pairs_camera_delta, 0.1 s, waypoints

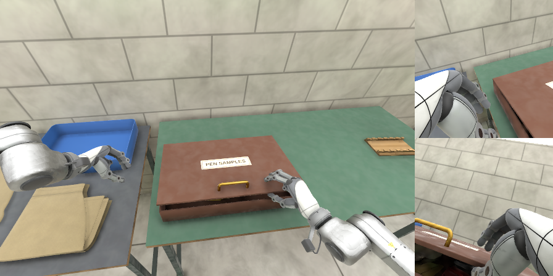R 216 169 627, -52 5 85, -8 -100 1, 36, tips 14 25 134, 26 77 136, 7 77 135, -11 44 71. L -267 107 580, 44 62 66, 12 68 -72, 35, tips 14 -25 134, 25 -76 135, 7 -76 135, -11 -44 72. Base. Camera 1511, 0 -73 -69

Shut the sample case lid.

R: position x=+1 y=+10 z=+6 rotation rx=+0.7 ry=-0.9 rz=+0.2 grip=-3 thumb thumb_x=+1 thumb_y=+3 thumb_z=-1 index index_x=+0 index_y=+0 index_z=+0 middle middle_x=+0 middle_y=+0 middle_z=+0 ring ring_x=+0 ring_y=+0 ring_z=+0 | L: position x=+0 y=+0 z=+0 grip=+1 thumb thumb_x=+0 thumb_y=+1 thumb_z=+0 index index_x=+1 index_y=+0 index_z=+0 ring ring_x=+0 ring_y=+0 ring_z=-1 | base forward=+0 left=+0 turn_left=+0.0
